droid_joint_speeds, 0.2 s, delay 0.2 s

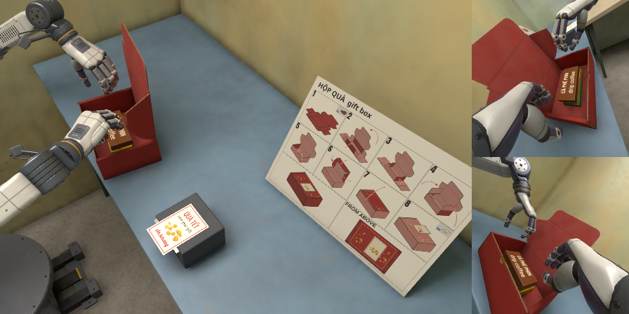R joints 28 22 -35 89 79 -35 -46, 605 2 933, 34 53 -78, 41 66 63, 12, tips 16 34 122, 21 61 125, 4 63 125, -12 65 122, -28 67 109. L joints 23 25 -10 100 48 -79 -24, 577 208 919, 7 -5 -100, -75 66 -9, 61, tips 15 -9 125, 21 -85 126, 4 -85 125, -12 -85 122, -27 -87 109. Torso joints 747. Camera 781 -718 1604, 14 64 -76, 98 -22 -1

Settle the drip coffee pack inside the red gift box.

[0.33, -0.45, -0.26, -0.67, -0.46, -0.24, 0.27, 0.79, 0.000, 0.000, 0.000, 0.000, 0.000, 0.000, 0.000, 0.000, 0.000, 0.000, 0.000, 0.000, 0.000, 0.000, 0.000, -0.50, -0.18, 0.66, -0.23, 1.02, 0.92, -1.16, 0.37, 0.000, 0.000, 0.000, 0.000, 0.000, 0.000, 0.000, 0.000, 0.000, 0.000, 0.000, 0.000, 0.000, 0.000, 0.000, 0.000]
